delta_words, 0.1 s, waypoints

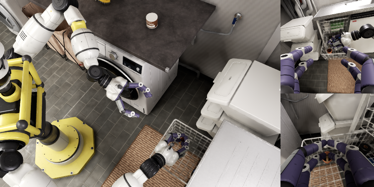R 158 1455 429, 63 48 61, 70 0 -72, 0, tips 29 -12 234, 29 11 234, -29 15 235, -29 -16 235. L -94 1228 589, 78 50 -38, -53 19 -83, 119, tips 29 73 234, 29 -72 235, -29 -72 235, -29 73 235. Camera 1644, -7 88 48, 100 8 0

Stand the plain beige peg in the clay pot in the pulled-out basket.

R right 14 down 13 away 12 ccw 1t500501500i500498499m500494498r500505498 L down 1 tipleft 1 open 1t500500500i500500500m500500500r500500500
